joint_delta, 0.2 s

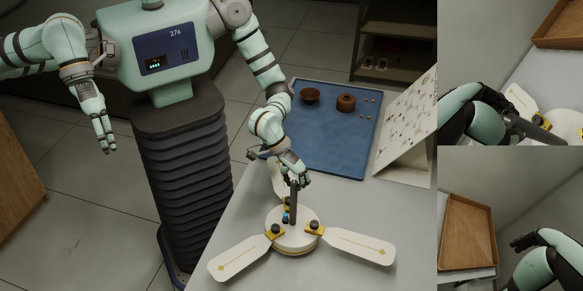R joints 98 78 -65 107 117 -101 84, 469 -240 1411, 0 0 -100, 100 0 0, 81, tips 13 -10 103, 18 89 104, 3 90 105. L joints 27 20 -26 102 40 -124 105, 487 197 1046, 1 0 -100, -84 -54 -1, 14, tips 14 -25 104, 18 -52 105, 3 -52 104. Torso joints 446. Base. Camera 1168 -222 1938, -71 22 -67, 38 92 -10

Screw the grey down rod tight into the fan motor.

R499499500498499501499500 L501635457537586734229486t501480493i499515495m500506498 B500500500
